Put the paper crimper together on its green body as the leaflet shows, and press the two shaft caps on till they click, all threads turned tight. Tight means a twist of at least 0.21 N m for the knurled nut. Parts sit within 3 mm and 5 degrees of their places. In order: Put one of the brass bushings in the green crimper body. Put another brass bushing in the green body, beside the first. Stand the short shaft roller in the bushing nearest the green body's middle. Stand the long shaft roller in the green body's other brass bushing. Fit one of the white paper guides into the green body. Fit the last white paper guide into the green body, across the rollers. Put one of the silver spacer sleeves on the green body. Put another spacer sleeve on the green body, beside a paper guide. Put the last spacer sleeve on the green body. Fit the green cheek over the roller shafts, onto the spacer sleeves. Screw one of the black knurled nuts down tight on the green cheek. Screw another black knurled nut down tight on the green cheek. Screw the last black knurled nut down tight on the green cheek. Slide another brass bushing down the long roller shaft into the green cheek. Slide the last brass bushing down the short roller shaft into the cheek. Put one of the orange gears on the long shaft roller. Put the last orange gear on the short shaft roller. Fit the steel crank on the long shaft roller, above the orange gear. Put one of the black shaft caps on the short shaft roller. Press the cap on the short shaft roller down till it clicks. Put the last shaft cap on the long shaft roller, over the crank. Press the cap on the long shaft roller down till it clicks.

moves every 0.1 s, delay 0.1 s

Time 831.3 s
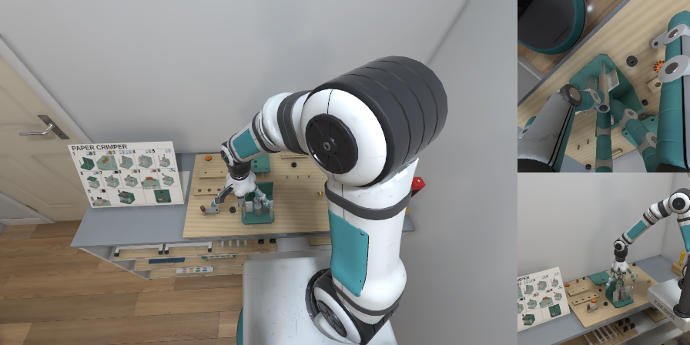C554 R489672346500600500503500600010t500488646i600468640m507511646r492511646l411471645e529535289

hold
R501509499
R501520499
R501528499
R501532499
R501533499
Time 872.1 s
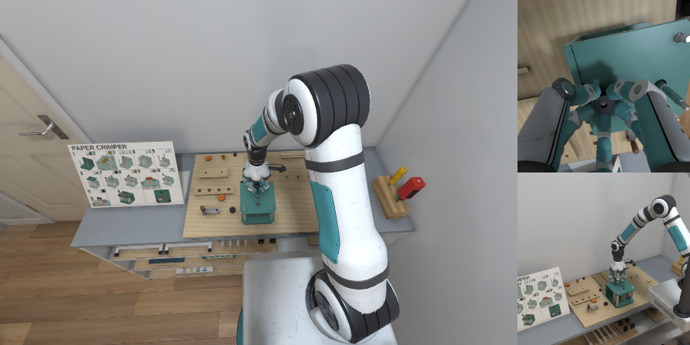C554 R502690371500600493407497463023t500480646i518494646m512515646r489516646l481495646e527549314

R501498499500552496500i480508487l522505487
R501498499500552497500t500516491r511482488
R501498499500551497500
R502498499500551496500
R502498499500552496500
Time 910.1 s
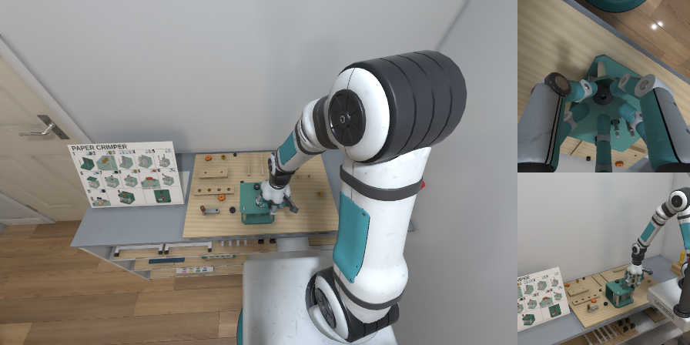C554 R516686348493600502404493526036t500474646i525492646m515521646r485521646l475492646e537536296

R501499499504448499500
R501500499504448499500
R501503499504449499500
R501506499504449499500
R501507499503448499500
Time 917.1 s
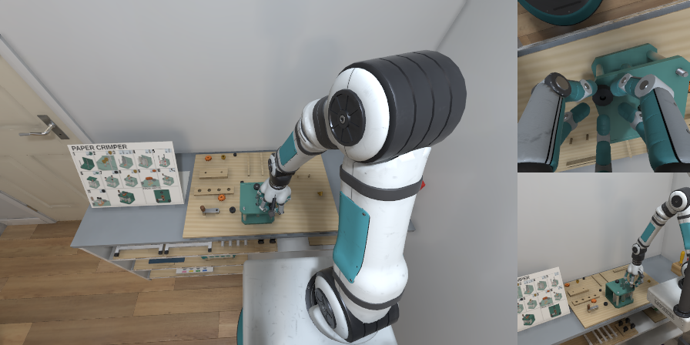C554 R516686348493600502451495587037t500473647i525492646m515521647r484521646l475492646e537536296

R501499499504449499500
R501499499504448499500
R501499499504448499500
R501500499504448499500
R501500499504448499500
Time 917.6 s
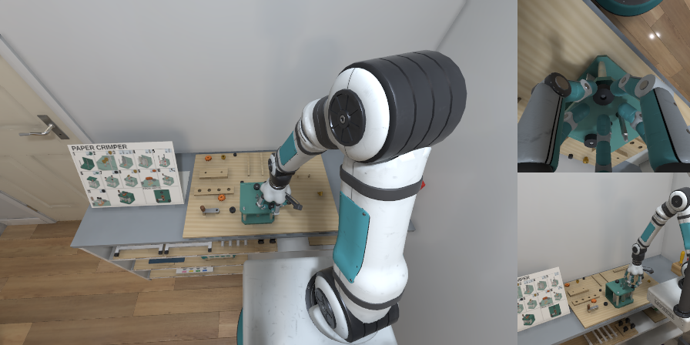C554 R516686348493600502401493508037t500473647i525492646m515521647r484521646l475492646e537536296

R501500499503449499500
R501502499503449499500
R501505500504448499500
R501507500504448499500
R501507499504448499500
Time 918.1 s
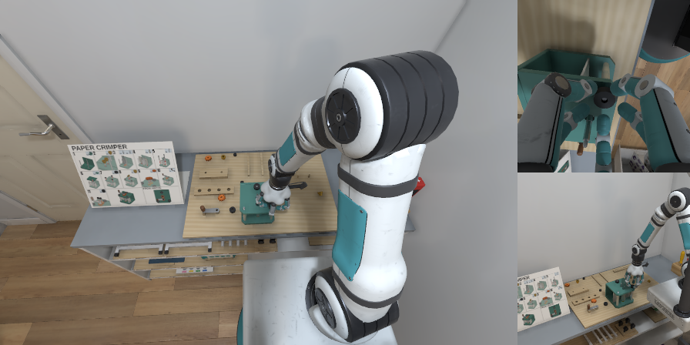C554 R516688348493600502445498417037t500473647i525492646m515521647r484521646l475492646e537538298

R501505499503460499500
R501501499502481500500
R501499499501495500500
hold
hold
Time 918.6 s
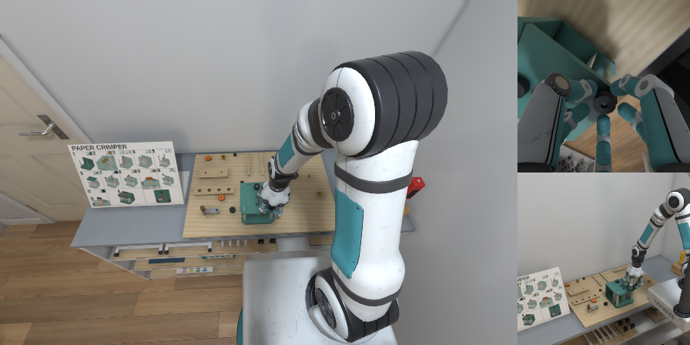C554 R516690348493600502478501402037t500473647i525492646m515521647r484521646l475492646e536538299

R501499499500503500500t500504500i497501500m498497500r502498500l503500500
R501499499499506500500t500505500i495501500m497496500r504495500l506501500
R501499499499510501500t500505500m497496500l504501500
R501499499499516501500t500505500i495501500m497496500l504502500
R501499499498531501500t500505500i495502500m497496500r503497500l504502500
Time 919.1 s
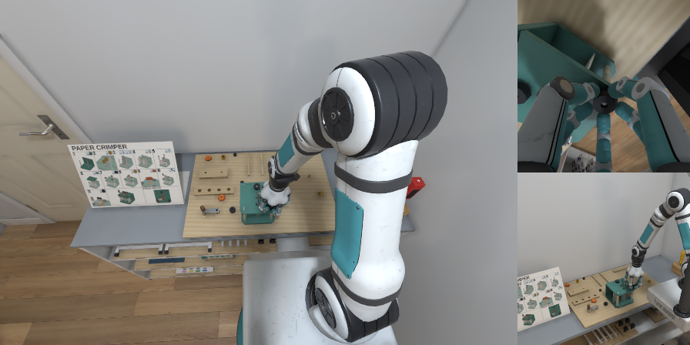C554 R516690348493600502463499407027t500479647i521493647m513517647r488517646l480493646e536538299

R501500499497545501500t500501500m499498500r500501500l504501500
R501500499497552501500t500506496i492503495m494493495r504493496l507502496
R501500499496553501500t500512493i484506490m489486489r509485490l515504491
R501500499496553501500t500517490i478508484m484480484r514479485l522506485
R501499499496552501500i479508486m485481486r514481486l521506487
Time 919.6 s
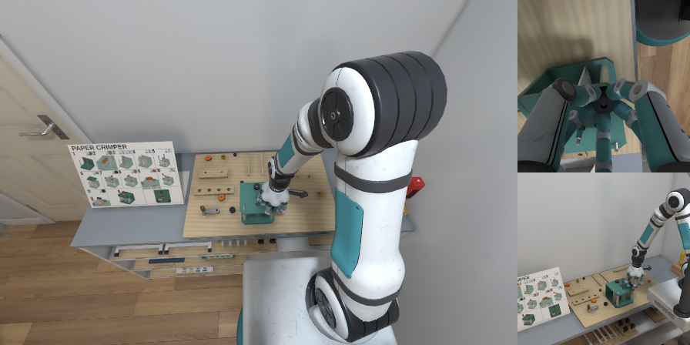C554 R516690348493600502407494464023t500481646i518493646m512515646r488516646l482494646e536538299

R500498499497552501500
R500498499497553501500m485482486
R501498499496554502500r513482487l520506488
R501498499496554502500
R500498499496553501500
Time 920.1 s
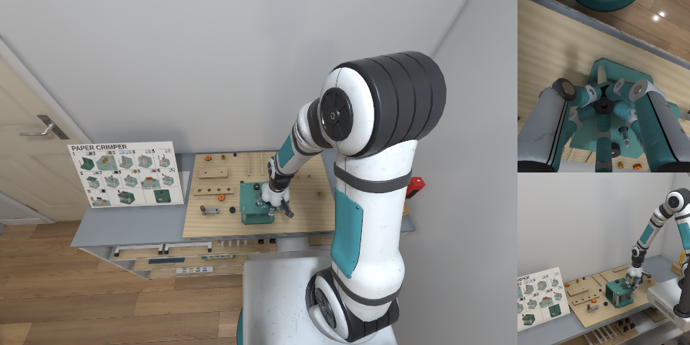C554 R517690348493600502419493558022t500482646i518493646m512515646r489516646l482495645e536538299

R500498500497552501500
R501498500497552502500
R500498500497553502500
R500498500496554502500
R500498500496554502500i479509486m484483485l519506488
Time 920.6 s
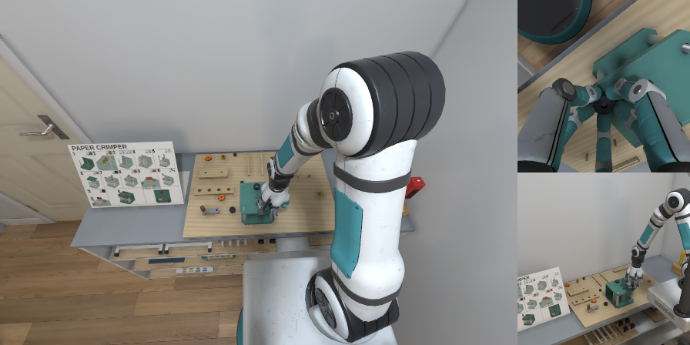C554 R516690348494600502514499599022t500481646i518493646m512515646r489515645l482494645e536538299

R501498500497554502500
R501498500497554502500
R500498500497553502500
R500498500497553502500
R501498500497552502500
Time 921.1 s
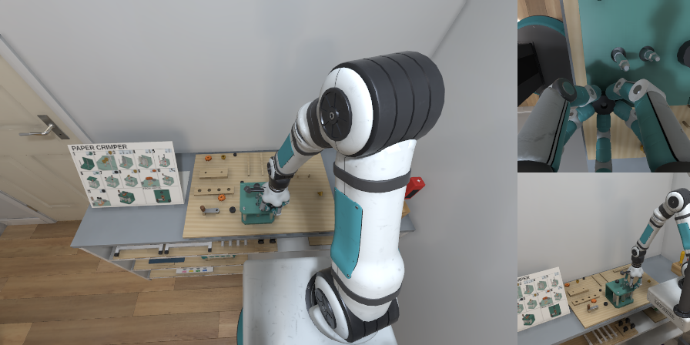C554 R516690348494600502591505542022t500481646i518493646m512515646r489515645l482494645e536538299

R501498500497552502500
R501498500497553502500
R501498500497554502500
R501498500497554502500
R501498500497553502500i479510486m484484487r513484489
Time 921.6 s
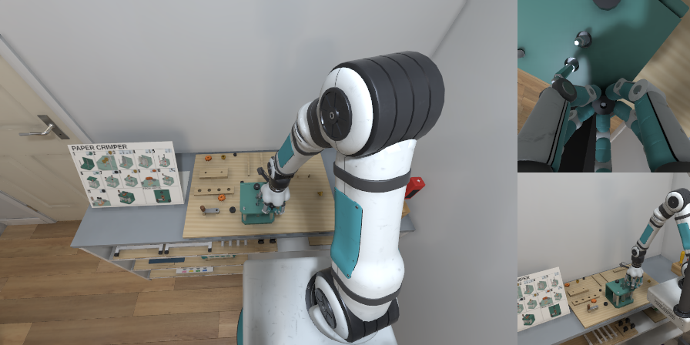C554 R517690348494600502589506456022t500481646i518493646m512515645r489515645l482494645e536538300

R501498500497552501500
R501498499498544501500
R501498499499524501500
Rr514483488
Rt500512493i484507489m488487490r512488491l515505491
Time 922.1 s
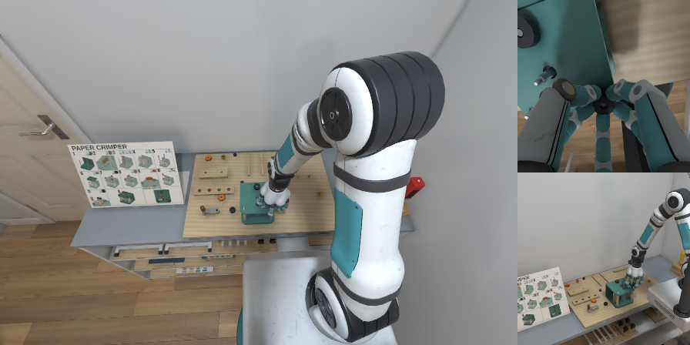C554 R517690348494600502540504408022t500481646i518494646m511515646r488515646l482494645e536538299

Rt500511494i486506491m489489492r511489492l513505493
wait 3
R501497499
hold
hold
Rt500507496i491504495m493493495r507493495l509504495
R501497499501498500500t500501499i498501499m499499499r501499499l502501499
R501494499501494500500t500499500i501500500m500501500r500501500l499500500
R501491499501487500500
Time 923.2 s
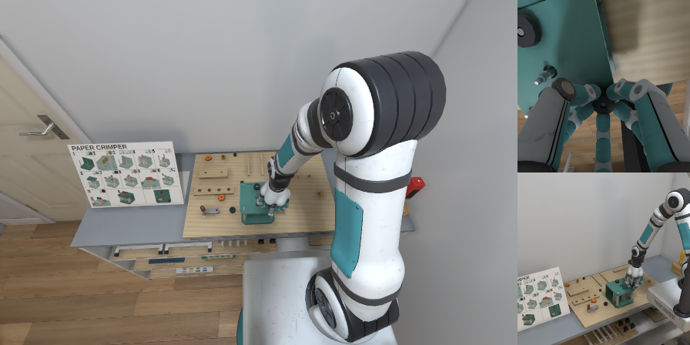C554 R517690348494600502542504409025t500480646i519494646m511517646r487516646l481493646e536538299

R501490499502471500500t500499500m500500499r500500499l499500500
R501492499503455500500i501499500m501500500r499501500
R501495499503448499500t500495500i505498500m504504500r497504500l495498500
R501497499504448499500t500495500i506498500m504504501r497504501
R501498499504448499500
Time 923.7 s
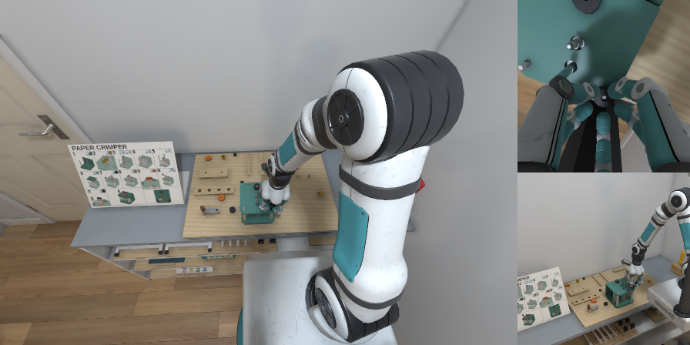C554 R516686348493600502590507458030t500477646i521493646m513519646r486519646l478493646e537537296

R502499499504448499500r499502501l498500501
R501499499503448499500t500499500
R501499499503449499500
R501499499503449499500i500500501
R501499499504448499500
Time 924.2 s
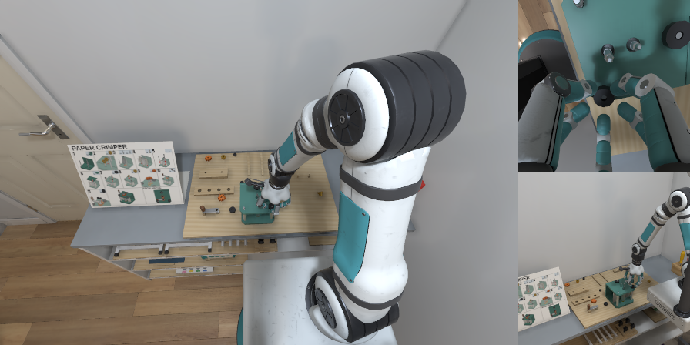C554 R517686348494600502581504559036t500474646i525492646m515521646r485521647l475492647e537536296

R501499499504448499500
R501499499503448499500
R501499499503448499500
R501500500504448499500
R501500499504448499500
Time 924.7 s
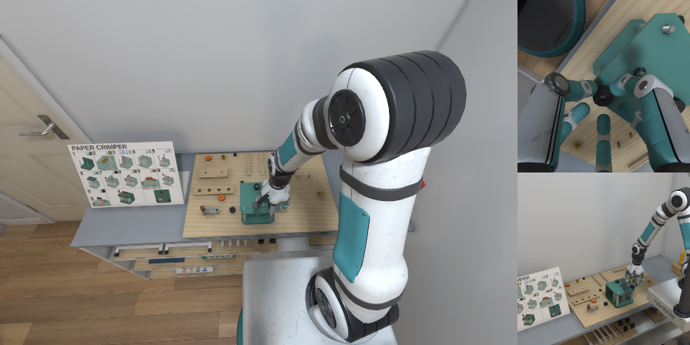C554 R516686348493600502507498600036t500474646i525492647m515521646r485521647l475492647e537536296

R501499499503449499500
R501499499503449499500
R501499499503448499500
R501499499504448499500
R501499500504448499500
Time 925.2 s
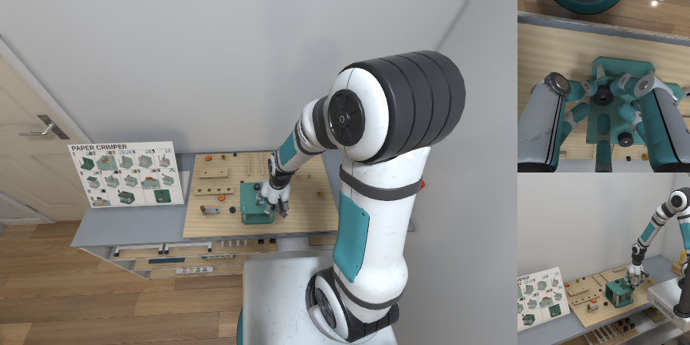C554 R516686348493600502422494562036t500474646i525492647m515521646r485521647l475492647e537536296

R501499499504448499500
R501499499503448499500
R501500499503449499500
R501501499504449499500
R501502499504448499500
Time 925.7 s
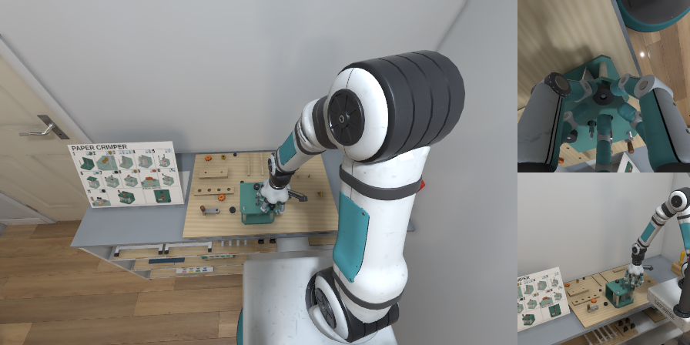C554 R516686348493600502405494470036t500474646i525492647m515521646r485521647l475492647e537537296

R501505499504448499500
R501506499504448499500
R501506499503448499500
R501505499503460499500
R501502499502481500500
